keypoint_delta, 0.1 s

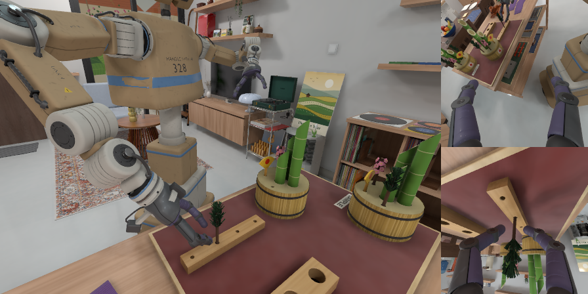R -29 344 352, 62 77 17, -26 0 96, 31, tips 0 -24 146, 0 23 147. L 132 134 976, -14 65 -75, -83 33 45, 126, tips 0 75 146, 0 -74 147. Base. Camera 421, 1 39 92, 100 -2 0

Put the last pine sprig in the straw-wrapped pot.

R506503502498500506502500494t500504500i500495500 L500500500500500500500500500
